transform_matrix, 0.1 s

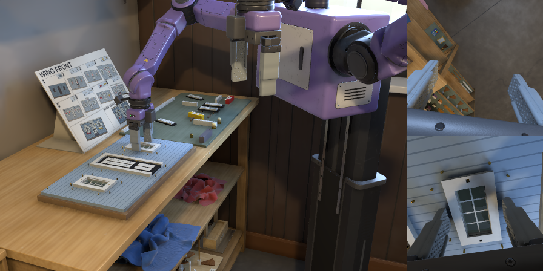R 447 -327 45, 1 0 -100, -70 -71 0, 70. L 401 301 396, 0 0 -100, 0 100 0, 94. Base. Camera 781 976 600, -36 -86 -37, -92 39 -1
right matrix: 0.715 -0.699 0.006 0.447 -0.699 -0.715 -0.001 -0.327 0.005 -0.003 -1.000 0.045; gripper: 0.070
left matrix: -1.000 0.000 0.000 0.401 0.000 1.000 0.000 0.301 0.000 0.000 -1.000 0.396; gripper: 0.094
base: 0.000 0.000 0.000

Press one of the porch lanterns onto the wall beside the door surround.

right matrix: 0.715 -0.699 0.005 0.447 -0.699 -0.715 -0.001 -0.327 0.004 -0.003 -1.000 0.061
